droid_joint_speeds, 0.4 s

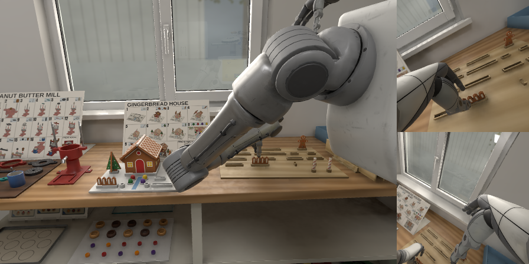R joints 97 57 -41 109 -103 93 -106, 539 -55 1395, 17 28 -94, 98 4 19, 104, tips 9 -10 133, 25 112 135, 7 113 135, -11 113 131. L joints 29 35 -50 124 15 -82 66, 567 90 924, 3 -18 -98, -99 10 -4, 15, tips 15 -29 134, 17 -73 135, 6 -47 80, -11 -43 71. Torso joints 788. Base. Camera -309 477 1281, 95 -15 -27, -16 -99 -2

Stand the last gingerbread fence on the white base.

[0.00, 0.00, 0.00, 0.00, 0.00, 0.00, 0.00, 0.00, 0.000, 0.000, 0.000, 0.000, 0.000, 0.000, 0.000, 0.000, 0.000, 0.000, 0.000, 0.000, -0.01, 0.01, 0.00, 0.00, 0.00, 0.01, -0.01, 0.85, 0.000, 0.000, 0.000, 0.000, 0.000, 0.000, 0.000, 0.000, 0.000, 0.000, 0.000, 0.000, 0.000, 0.000, 0.000, 0.000]
